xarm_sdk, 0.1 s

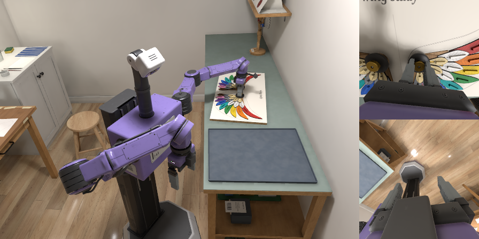R 376 -196 1151, 0 0 -100, 0 -100 0, 94. L 160 789 903, 0 0 -100, 19 -98 0, 26. Base. Camera 785 -734 1893, -49 64 -59, 82 56 -6
right.set_servo_cartesian([376.5, -196.3, 1151.3, -179.9, 0.0, 0.1])
right.set_gripper_position(850)
left.set_servo_cartesian([159.5, 789.2, 902.7, 179.9, -0.2, 11.1])
left.set_gripper_position(236)
base.move(0.0, 0.0, 0.0)

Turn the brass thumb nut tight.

right.set_servo_cartesian([376.7, -196.4, 1151.3, -179.9, 0.0, 0.1])
left.set_servo_cartesian([159.5, 789.4, 903.4, 179.9, -0.2, 3.5])
left.set_gripper_position(4)
